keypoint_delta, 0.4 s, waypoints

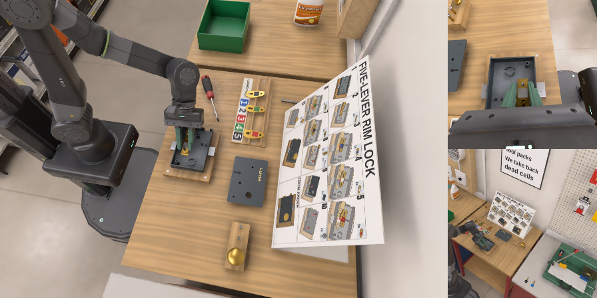R -150 729 404, -7 83 -56, -99 0 14, 24. Base. Camera 1672, -3 88 47, 100 4 0

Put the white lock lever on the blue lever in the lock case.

R500500500515501498485501503 B500500500
